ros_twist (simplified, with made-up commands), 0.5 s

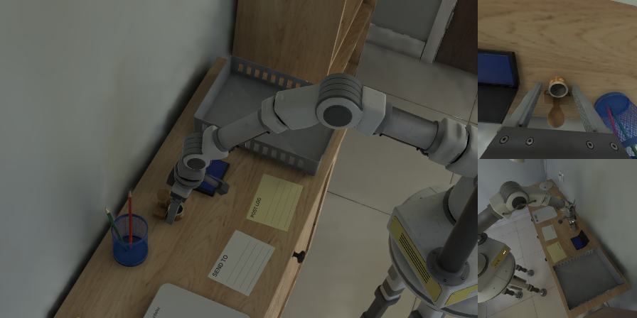R 372 553 825, 12 12 -98, -71 71 0, 62. Camera -642 965 2391, 55 -30 -78, -39 -92 9

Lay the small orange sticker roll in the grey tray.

twist: {linear: {x: 0.000, y: 0.000, z: -0.005}, angular: {x: 0.00, y: 0.00, z: 0.00}}
gripper: {position: 0.062}
